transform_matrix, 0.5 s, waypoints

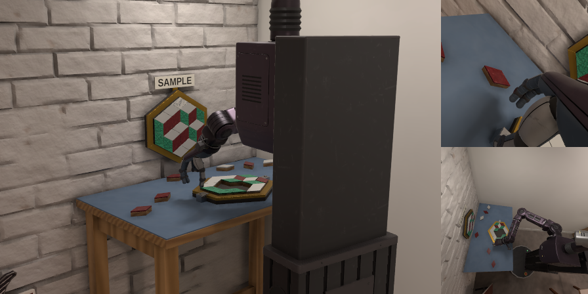R 480 -25 65, 0 -1 -100, 96 28 0, 48, tips 13 9 104, 20 70 105, 5 70 105, -8 34 55, -18 33 50. Base. Camera -828 720 494, 82 -53 -21, -54 -84 0
matrix: -0.276 0.961 0.001 0.480 0.961 0.276 -0.014 -0.025 -0.014 -0.003 -1.000 0.065; gripper: 0.048; thumb: 0.013 0.009 0.104; index: 0.020 0.070 0.105; middle: 0.005 0.070 0.105; ring: -0.008 0.034 0.055; little: -0.018 0.033 0.050
base: 0.000 0.000 0.000

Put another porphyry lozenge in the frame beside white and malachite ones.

matrix: -0.587 0.810 0.002 0.475 0.810 0.587 -0.001 0.122 -0.002 0.001 -1.000 0.057; gripper: 0.049; thumb: 0.012 0.008 0.104; little: -0.017 0.033 0.049
